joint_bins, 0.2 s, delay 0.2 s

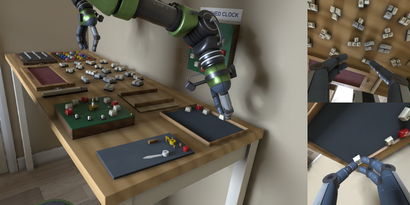R joints 11 4 71 -39 -72 -47, 522 -374 870, 43 -9 -90, 51 84 16, 3, tips 0 -11 146, 12 14 147, -12 5 145. L joints 22 -13 105 40 -95 86, 378 261 954, 0 -1 -100, 26 -97 1, 50, tips 0 34 145, 12 -34 146, -12 -33 147. Torso joints 837. Base. Camera -10 -746 1129, 56 74 -37, 81 -58 6

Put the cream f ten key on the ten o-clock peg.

120 103 153 137 149 95 0 128 130 127 128 127 127 128 128 128 128 128 128 128 128 128 101 128 128 128 128 128 128 128 128 128 128 128 128 128
